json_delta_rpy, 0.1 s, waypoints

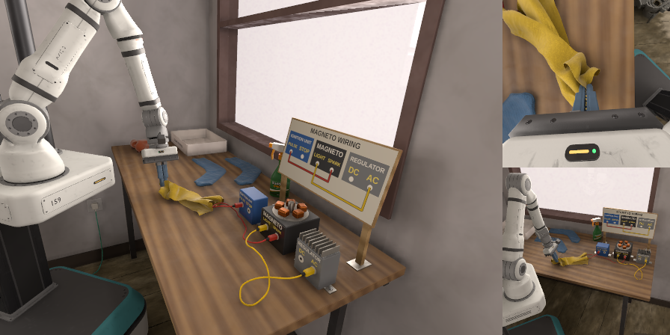R 335 223 43, 24 -23 -94, -68 -73 1, 2. Base. Camera 863 -562 449, -25 90 -35, 96 28 5

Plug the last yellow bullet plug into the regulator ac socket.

{"arm": {"position": {"x": -1.7, "y": 2.1, "z": 0.4}, "rotation": {"roll": 0.1, "pitch": 0.1, "yaw": 0.7}, "grip": 0.00}, "base": {"forward": -0.4, "left": 0.0, "turn_left": 0.0}}
